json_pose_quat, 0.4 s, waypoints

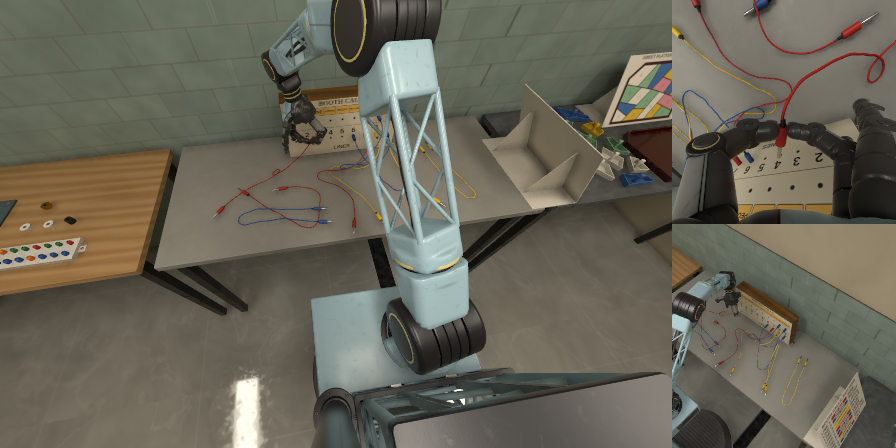R 758 182 168, -8 -21 -97, 48 85 -22, 7, tips 0 -18 157, 30 98 175, 0 12 159, -30 95 177. Base. Camera 8 194 781, 52 -8 -85, -14 -99 0
{"arm": {"position": [0.758, 0.182, 0.168], "rotation": [0.011, -0.253, -0.961, 0.114], "gripper": 0.007, "thumb": [0.000, -0.018, 0.157], "index": [0.030, 0.098, 0.175], "middle": [0.000, 0.012, 0.159], "ring": [-0.030, 0.095, 0.177]}, "base": [0.000, 0.000, 0.000]}

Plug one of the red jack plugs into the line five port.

{"arm": {"position": [0.782, 0.057, 0.108], "rotation": [-0.015, -0.001, -0.989, 0.149], "gripper": 0.000, "thumb": [0.000, -0.007, 0.151], "middle": [0.000, -0.006, 0.149]}}
